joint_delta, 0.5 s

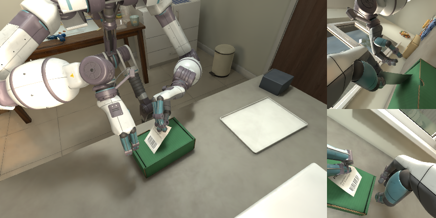R joints 70 60 -54 130 36 -87 70, 626 -247 924, 0 0 -100, 98 -18 0, 30, tips 21 33 153, 30 83 155, 6 84 155. L joints 42 24 -38 118 -127 27 138, 640 -122 924, 61 -53 -59, -8 70 -71, 0, tips 21 -50 153, 27 -64 155, 6 -62 154. Torso joints 456. Base. Camera 1005 -344 1420, -61 39 -69, 58 82 -5

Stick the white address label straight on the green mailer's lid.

R500500500500500500500501t500500500i500500500m500500500 L528581413461675326400500t503481493i502515494m501507496 B500500500
